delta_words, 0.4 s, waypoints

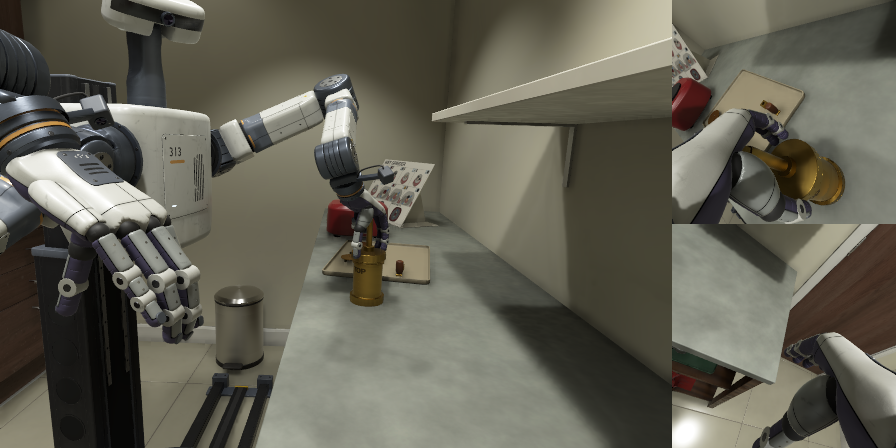R -175 147 345, 0 100 0, 98 0 -20, 96, tips 15 -12 123, 21 106 124, 4 106 125, -13 107 122, -28 104 102. L 79 227 904, 0 100 0, -62 0 -79, 77, tips 15 -1 125, 24 -93 125, 7 -93 125, -10 -40 66, -22 -39 60. Base. Camera 1147, 1 19 98, 100 -3 0

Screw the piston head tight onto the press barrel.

R right 0 L down 2 ccw 6 close 21t500499500i500504500m499503500l500500500 B500500500
